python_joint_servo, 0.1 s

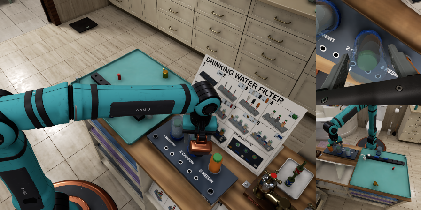R joints 42 2 102 0 75 110, 520 -408 110, 0 0 -100, 47 -88 0, 66. Camera 48 -571 844, 55 38 -74, 54 -84 -3
arm.servo_j([0.727, 0.043, 1.785, 0.001, 1.315, 1.920])
arm.gripper.move(0.066)

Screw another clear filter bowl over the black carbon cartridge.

arm.servo_j([0.725, 0.044, 1.787, -0.002, 1.313, 1.260])
